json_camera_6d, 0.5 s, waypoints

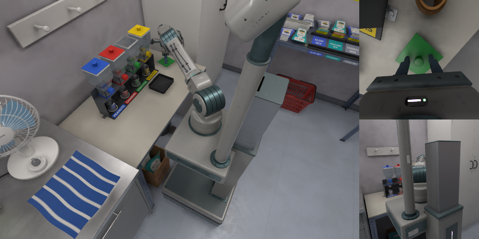R -101 -442 1472, 0 60 80, -7 -80 60, 50. Base. Camera 940, 0 -60 -80
{"arm": {"position": [-0.101, -0.442, 1.472], "rotation": [-0.998, 0.056, -0.042, -0.070, -0.798, 0.598], "gripper": 0.050}, "base": [0.000, 0.000, 0.000]}

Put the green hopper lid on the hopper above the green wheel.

{"arm": {"position": [-0.101, -0.441, 1.473], "rotation": [-0.998, 0.056, -0.042, -0.070, -0.797, 0.599], "gripper": 0.018}, "base": [0.000, 0.000, 0.000]}
